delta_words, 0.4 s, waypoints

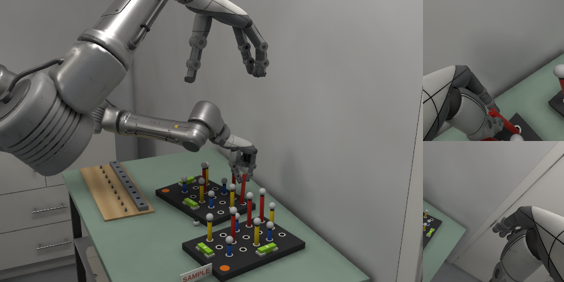R 18 228 939, 0 100 0, 92 0 40, 104, tips 9 -10 133, 25 112 135, 7 113 135, -11 113 131. L 95 687 1504, 5 100 1, -91 5 -42, 0, tips 17 -38 134, 17 -61 135, 7 -49 67, -11 -47 60. Base. Camera 792, 0 36 93, 100 0 0

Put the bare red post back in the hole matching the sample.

R right 0 L right 1 up 1 away 3 close 1t500487496i502513495m500500500r500500500 B500500500
